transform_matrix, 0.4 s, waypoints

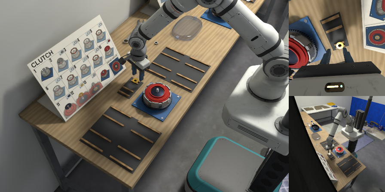R 612 194 54, 0 0 -100, 97 -24 0, 40. Base. Camera 43 1013 1118, 34 -53 -77, -83 -56 2
matrix: 0.242 0.970 0.004 0.612 0.970 -0.242 0.000 0.194 0.001 0.004 -1.000 0.054; gripper: 0.040
base: 0.000 0.000 0.000

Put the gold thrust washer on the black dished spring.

matrix: 0.216 0.976 0.009 0.625 0.976 -0.216 0.005 0.194 0.007 0.008 -1.000 0.036
